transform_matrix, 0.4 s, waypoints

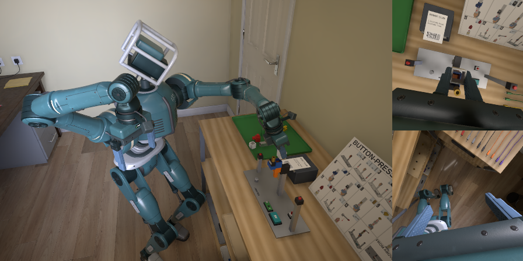R 328 -351 437, 0 0 -100, 0 -100 0, 110. L 617 111 249, 27 24 -93, 71 -70 2, 26. Base. Camera 824 -741 916, -49 67 -56, 82 57 -4
right matrix: 1.000 -0.001 0.000 0.328 -0.001 -1.000 -0.001 -0.351 0.000 0.001 -1.000 0.437; gripper: 0.110
left matrix: 0.652 0.710 0.268 0.617 0.669 -0.704 0.238 0.111 0.358 0.024 -0.934 0.249; gripper: 0.026
base: 0.000 0.000 0.000

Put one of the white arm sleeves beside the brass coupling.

left matrix: 0.650 0.716 0.254 0.609 0.674 -0.698 0.241 0.102 0.350 0.015 -0.937 0.239; gripper: 0.000
